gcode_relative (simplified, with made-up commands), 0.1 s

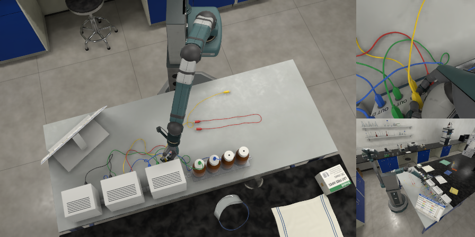R -152 -711 97, -54 -70 -46, 52 16 -84, 1, tips 17 35 106, 19 58 106, 7 45 63. Base. Camera -14 -1284 1943, -4 41 -91, 100 2 -3

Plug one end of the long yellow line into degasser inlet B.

G91 G1 X0.0 Y0.0 Z0.0 A0.0 B0.0 C0.0 S0.0
M100 (thumb) 0.0 2.0 -1.0
M100 (index) 0.0 -2.0 -1.0
